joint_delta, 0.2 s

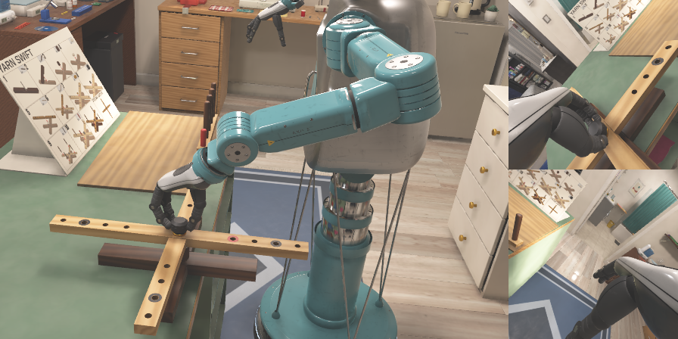R joints 45 124 -49 138 81 -34 37, 348 -419 1016, 0 0 -100, 100 0 0, 96, tips 15 -12 123, 21 106 124, 4 106 125. L joints 89 114 -102 105 105 -35 -26, 326 570 902, -1 0 -100, -99 11 1, 23, tips 16 -27 124, 23 -65 125, 6 -67 125. Torso joints 287. Base. Camera 75 1348 1436, 14 -88 -46, -98 -19 8

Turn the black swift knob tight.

R500499501500499499501500t500500500i500500500 L579460456398666365174484t502473491i499513496m500513495 B500500500
